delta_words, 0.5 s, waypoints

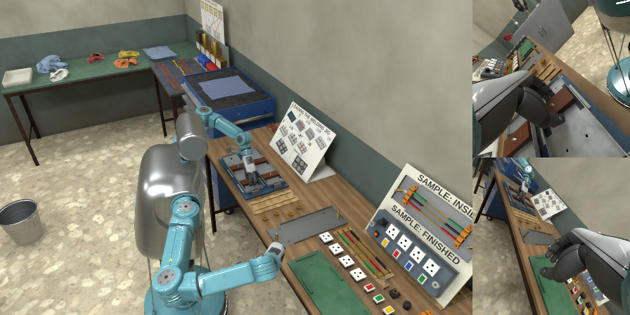R 101 1007 790, 12 97 23, 43 -26 87, 22, tips 15 29 124, 22 65 125, 4 65 125. L 27 1155 1431, 0 100 0, -35 0 94, 40, tips 15 -19 125, 19 -74 125, 3 -74 126. Base. Camera 1198, -2 57 82, 100 4 0

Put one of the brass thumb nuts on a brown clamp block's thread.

R right 0 open 1t500500500i500500500m500500500 L up 13 open 8t500504500i501496500m501495500 B500500500
